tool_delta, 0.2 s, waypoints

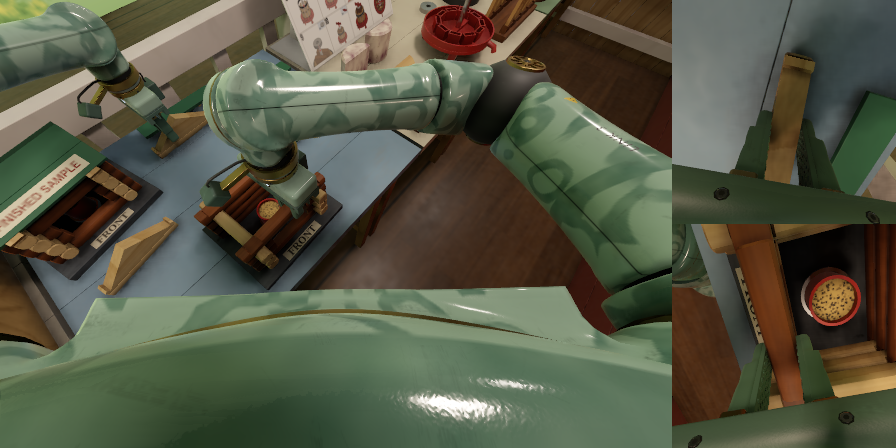R -82 380 194, 0 100 -1, -78 0 62, 23. L -413 444 429, 0 100 0, -79 0 61, 22. Base. Camera 1325, 0 92 39, 100 0 0

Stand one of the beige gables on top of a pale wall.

R501500500499499501513 L500500500500500500478 B500500500
